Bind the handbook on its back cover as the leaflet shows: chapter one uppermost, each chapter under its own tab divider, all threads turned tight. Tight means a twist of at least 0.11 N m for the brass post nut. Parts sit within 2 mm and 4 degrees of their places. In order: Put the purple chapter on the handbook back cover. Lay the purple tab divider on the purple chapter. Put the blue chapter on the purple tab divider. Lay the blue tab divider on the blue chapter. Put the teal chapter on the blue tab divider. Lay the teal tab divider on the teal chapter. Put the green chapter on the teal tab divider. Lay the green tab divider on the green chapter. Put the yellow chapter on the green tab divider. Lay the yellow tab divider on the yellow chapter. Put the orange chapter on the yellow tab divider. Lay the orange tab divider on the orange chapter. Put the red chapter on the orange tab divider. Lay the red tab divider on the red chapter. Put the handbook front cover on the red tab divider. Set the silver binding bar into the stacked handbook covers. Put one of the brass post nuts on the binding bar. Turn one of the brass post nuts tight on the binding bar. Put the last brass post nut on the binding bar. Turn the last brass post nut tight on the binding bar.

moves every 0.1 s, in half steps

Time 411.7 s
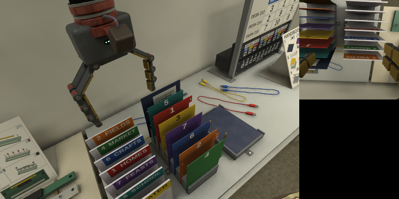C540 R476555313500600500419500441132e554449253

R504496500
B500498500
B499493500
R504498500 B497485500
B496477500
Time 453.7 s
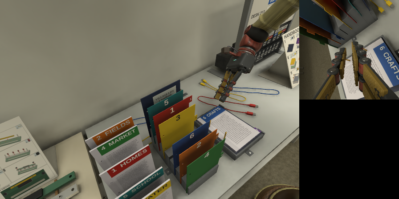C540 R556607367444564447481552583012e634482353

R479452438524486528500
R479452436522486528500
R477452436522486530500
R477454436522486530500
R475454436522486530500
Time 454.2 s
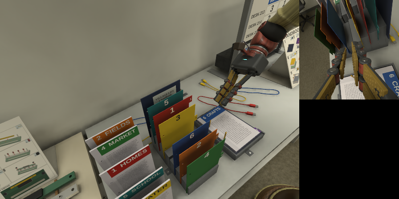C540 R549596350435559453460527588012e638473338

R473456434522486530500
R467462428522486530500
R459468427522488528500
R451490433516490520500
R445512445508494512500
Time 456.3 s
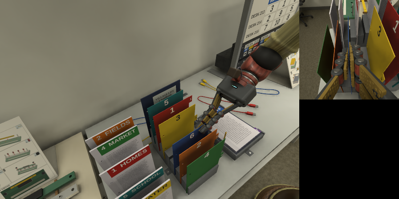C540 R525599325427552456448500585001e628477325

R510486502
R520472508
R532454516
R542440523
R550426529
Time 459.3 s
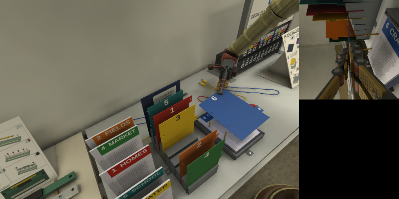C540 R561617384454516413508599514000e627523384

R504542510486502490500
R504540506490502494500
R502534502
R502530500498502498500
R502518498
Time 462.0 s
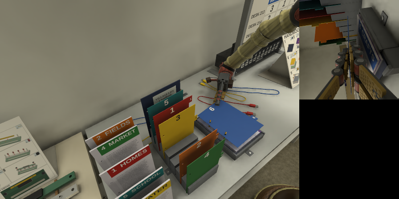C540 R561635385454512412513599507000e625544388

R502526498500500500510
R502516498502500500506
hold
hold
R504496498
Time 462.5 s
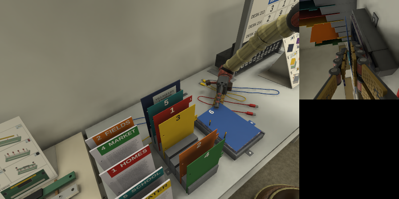C540 R561639385454513412513599508012e625547389

hold
R504496502
R506494508508500496500
R510494518518500492500
R516490526528500486500
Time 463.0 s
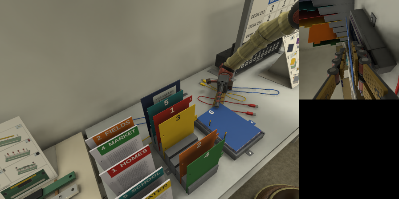C540 R562639387454519413516598513012e626543389

R518490530534500484500
R518488534536500481500
R518490534536500481500
R518492534536500481500
R516486528536500483500
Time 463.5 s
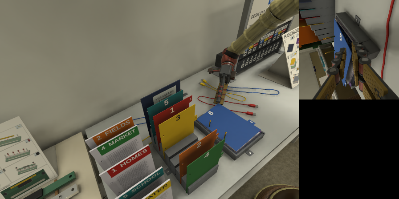C540 R566637395459550424530587540012e629525385

R506458506530496494500
R494430476524494504500
R479420444520490514500
R469426422520490520500
R461436411518488524500
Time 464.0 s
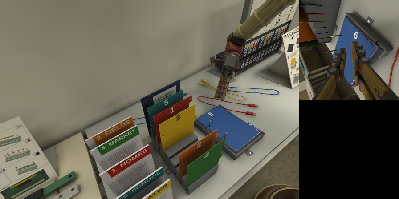C540 R564625390460563433526577558012e630502372

R459442409518488524500
R457448407518488526500
R457448405520488526500
R457448405520488526500
R457448405518488524500
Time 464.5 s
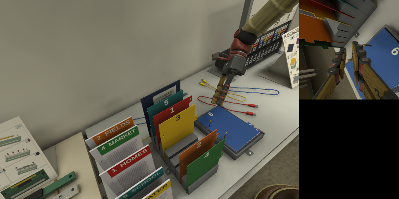C540 R551610364452565442501567574012e629484353

R455450407518488526500
R451452409518486526500
R449452409520486526500
R445452411520488526500
R441452413520488526500
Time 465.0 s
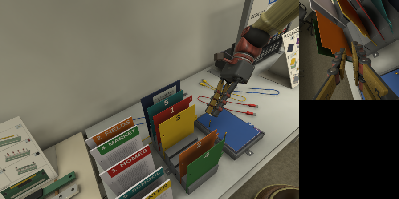C540 R538599340444564448480550584012e630474334

R435452417518488526500
R429454421518488526500
R425456423518488528500
R423460423520488528500
R423462423520488526500
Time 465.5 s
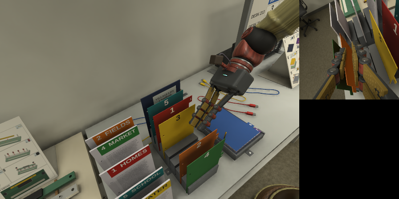C540 R520589320436560452462528588012e629471320

R421464423518488526500
R419470423518488526500
R415482427518490526500
R417496429516492524500
R429524441510494516500
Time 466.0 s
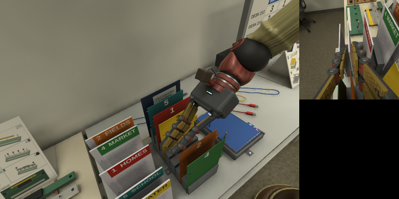C540 R499584301429554455450505586012e622474311

R445544457506496510500
R462554475
R472550484
R480540486
R486534488
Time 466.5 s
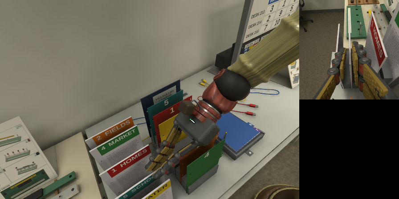C540 R489596294428552455448500585012e611485309

R488526490
R492522494
R496510496
hold
R502494500
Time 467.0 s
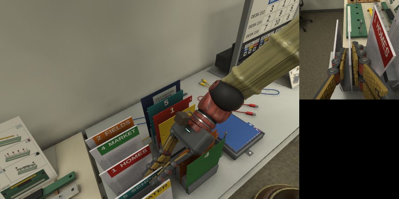C540 R486602292427552455448500585012e607489309

hold
hold
R502496500500500502488
hold
hold
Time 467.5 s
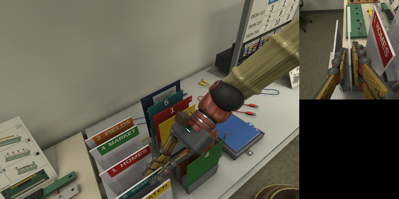C540 R486602292427551455448500585012e607489309

hold
hold
hold
hold
hold
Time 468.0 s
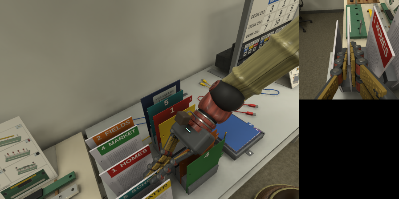C540 R486602292427551455448500585003e607489309

hold
hold
R506486500
R510466502
R514442506500500500500
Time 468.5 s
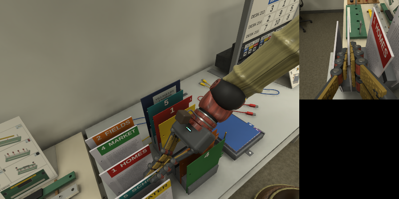C540 R486600292427551456448500585003e609487309

R518424508
R520408512
R518394516498500498500
R510386522492500494500
R500386528486500490500
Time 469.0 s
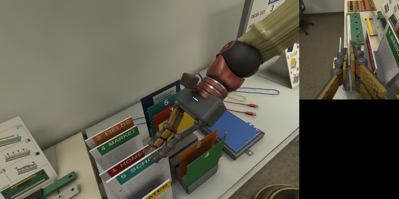C540 R490577296427552455449502586003e620474308

R495390536480500486500
R493392546476502484500
R505406556472504480500
R525424564470504478500
R549452569468504478500
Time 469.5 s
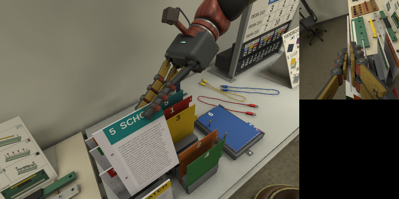C540 R490553308435552445453528583003e624466314

R565476575466502478500
R577502577466502478500
R581518579468502478500
R583526575470502478500
R585530573472502478500
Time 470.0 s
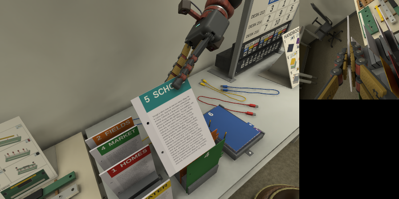C540 R508553327442547433463558572003e627468326

R587534571472502478500
R587538571472502480500
R585540571472502480500
R583544571472502480500
R581544571472502480500
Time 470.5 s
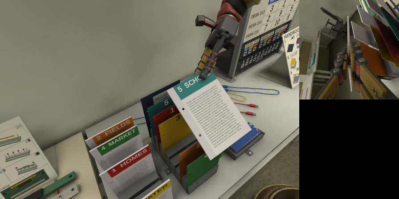C540 R529563345448539424476579557003e628474341

R581548569474502482500
R579552569474502482500
R575558569474502480500
R569566567474502480500
R561574565474502482500
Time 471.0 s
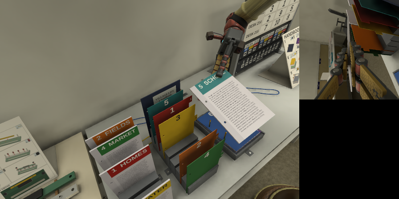C540 R548577363452529417491592537003e629486359

R551582559476502484500
R543588557476502484500
R535594551478502484500
R531600548480504486500
R525598542482504488500
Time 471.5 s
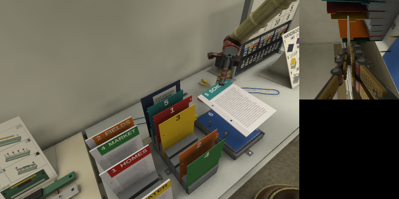C540 R557600378455519413505598518003e627510377

R520590534484502488500
R514578526488502490500
R510566518492502494500
R508556510
R506546506498502498500
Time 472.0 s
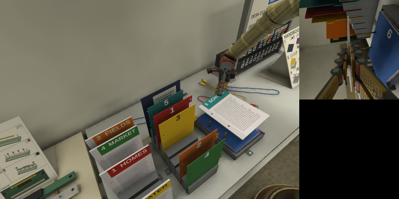C540 R561620384455513412512599509003e626530386

R504536504498502498500
R502528502
R502518500
R502508498
hold
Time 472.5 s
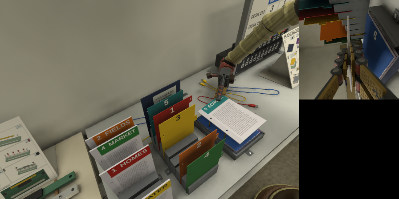C540 R561627385454513412513599508003e626537387

hold
hold
R502498500
R502500500498502500500
R502504500
R502506498
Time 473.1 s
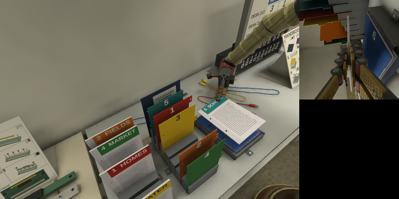C540 R561628385453512412513599507003e626537387

R502508498
R502510498
R504514498
R502514498
R502506500
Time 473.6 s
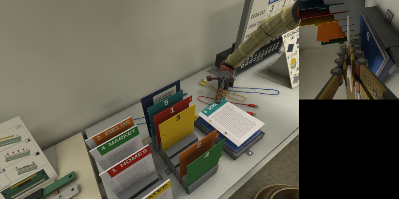C540 R561632385454512412513599507003e626541388

hold
hold
hold
R502496498
R502504498
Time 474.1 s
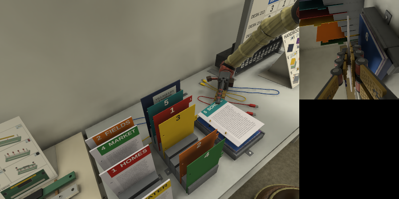C540 R561632385454512412513599507003e626541388

R502516498
R502524498
R502526498
R502520500502500500510
R502510498502500500506
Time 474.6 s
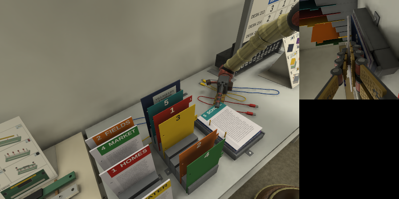C540 R561639385454513412513599508003e625546389

hold
hold
hold
hold
R504496504504500498500
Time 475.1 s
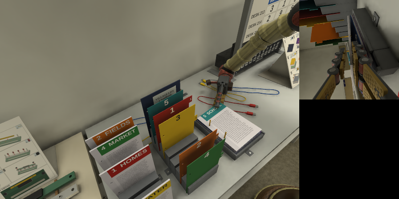C540 R561639385454513412513599508012e625546389

R510494514512500494500
R514490524522500488500
R518490528530500484500
R518490532536500483500
R520490534538500481500
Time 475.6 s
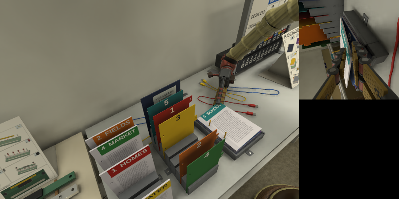C540 R564638391456537418524592529012e628534387

R520490534536500481500
R518490532536500481500
R510474524534498490500
R496440508530494504500
R482420490526490516500
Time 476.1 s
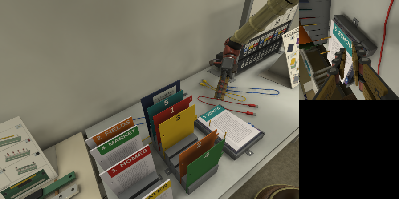C540 R566630397460561432529579554012e630514381

R472418476524488524500
R466428468522486528500
R462434467522486528500
R462438467522486528500
R463438465522486528500
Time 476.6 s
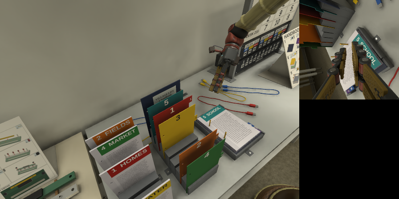C540 R556613389453565440504569572012e631496368

R463440465522486530500
R461440465524486530500
R463442465524486530500
R463442465522486530500
R461440465522486530500
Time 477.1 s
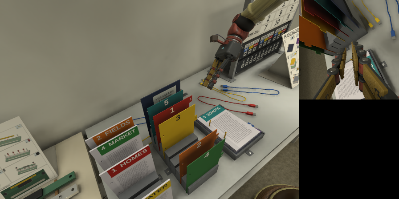C540 R546599380443563448479550584012e632484356

R461442463522486528500
R461442463522486528500
R463442463522486530500
R461442463522486530500
R459444461522488530500
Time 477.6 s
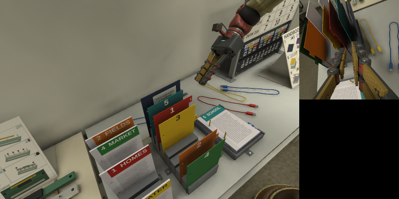C540 R535585371434558453459524588012e634476345

R453448459524488530500
R447452455524486530500
R441470453520488524500
R437496453512492518500
R439518459
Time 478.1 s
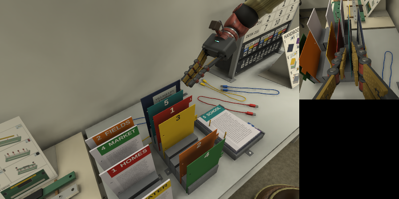C540 R520579359427552455448500585012e632474337

R450528467
R460526475500500502500
R470520478
R478516482
R482512486
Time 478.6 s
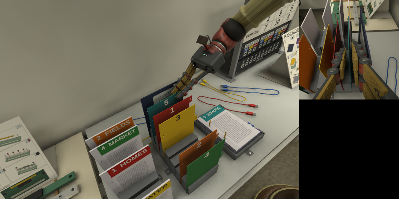C540 R510586353427551455448500585012e624479337

R488508490
R496502494
hold
hold
hold
hold
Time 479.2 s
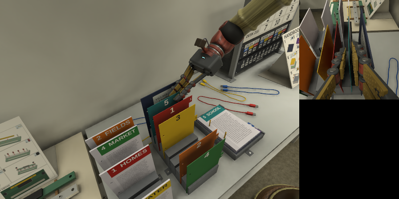C540 R509587352427551455448500585012e623480336

R502496500500500500488
hold
hold
hold
hold
hold
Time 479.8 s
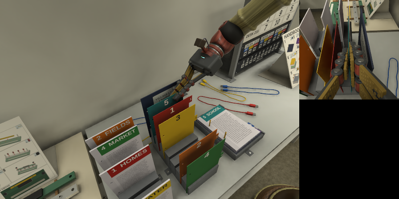C540 R509587353427551455448500585001e622480336

hold
hold
R510488502
R520472508
R532454516
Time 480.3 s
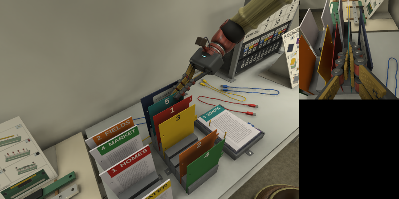C540 R510585353426551456448500586000e624479336

R542438523
R550426527
R556416533
R567426543496500498500
R579450557492500496500
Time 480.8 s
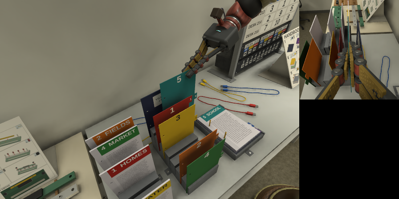C540 R523567361426551456449500586000e636469334

R585482569488500492500
R585504575484500488500
R579520569480500484500
R571534559474502482500
R559542543470502478500
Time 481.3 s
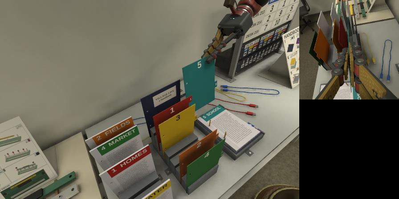C540 R542569378431551449450518585000e641472345

R544546527468504476500
R532544516468504476500
R524544510468504478500
R522544508468502478500
R520544506468502478500
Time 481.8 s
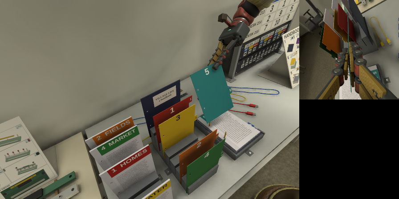C540 R550581383440548436460551576000e637482358

R520542504468502476500
R518542502470504476500
R516542500470504478500
R516542500468504478500
R516542502468504478500
